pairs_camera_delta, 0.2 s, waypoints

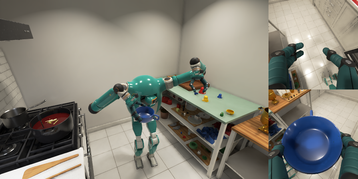R 61 161 841, 71 70 -6, -45 39 -80, 122, tips 0 -76 144, 12 65 147, -12 62 148. L 478 5 933, 0 95 -31, -100 2 6, 49, tips 0 34 146, 12 -33 147, -12 -33 146. Base. Camera 795, -4 -91 -40

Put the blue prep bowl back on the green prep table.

R: position x=-1 y=+0 z=+0 rotation rx=+0.0 ry=+0.1 rz=-0.1 grip=-15 thumb thumb_x=+0 thumb_y=+24 thumb_z=+7 index index_x=+0 index_y=-31 index_z=+3 middle middle_x=+0 middle_y=-32 middle_z=+2 | L: position x=+0 y=+0 z=+0 rotation rx=+0.1 ry=+0.0 rz=-0.1 grip=+1 thumb thumb_x=+0 thumb_y=+0 thumb_z=+0 index index_x=+0 index_y=+0 index_z=+0 middle middle_x=+0 middle_y=+1 middle_z=+0 | base forward=-6 left=+2 turn_left=+1.8
